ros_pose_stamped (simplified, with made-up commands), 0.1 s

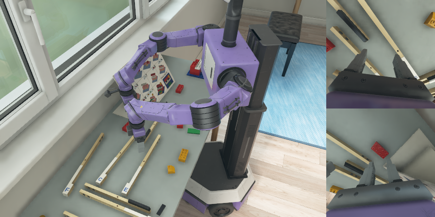R 532 71 839, 0 0 -100, 30 -95 0, 32. L 486 261 811, 0 0 -100, -22 97 0, 70. Base. Camera 439 1105 1763, -6 -75 -66, -100 9 -1
right_pose: {position: {x: 0.5321, y: 0.0712, z: 0.8394}, orientation: {x: 0.988, y: 0.154, z: -0.001, w: 0.001}}
right_gripper: {position: 0.0324}
left_pose: {position: {x: 0.4860, y: 0.2609, z: 0.8109}, orientation: {x: 0.112, y: -0.994, z: 0.000, w: 0.001}}
left_gripper: {position: 0.0703}
base: {forward: 0.0000, left: 0.0000, turn_left: 0.000}

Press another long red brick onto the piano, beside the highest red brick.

right_pose: {position: {x: 0.5405, y: 0.0743, z: 0.8142}, orientation: {x: 0.952, y: 0.306, z: 0.004, w: -0.001}}
left_pose: {position: {x: 0.4859, y: 0.2608, z: 0.8111}, orientation: {x: 0.113, y: -0.994, z: 0.000, w: 0.001}}
base: {forward: -0.0001, left: 0.0000, turn_left: 0.000}
